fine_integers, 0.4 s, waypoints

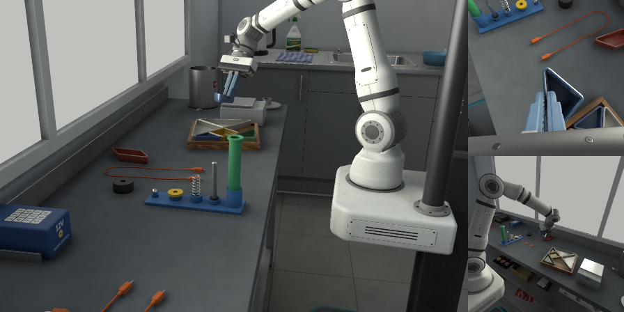R 522 -88 206, 17 55 -81, 96 -29 0, 3. Base. Camera 151 1356 546, 22 -91 -34, -97 -24 2
52244,-8831,20578,-21586,-16073,-6954,305,0,0,0

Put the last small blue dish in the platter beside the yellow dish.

52098,-23633,13499,-18209,-21382,-3882,35,22,0,0
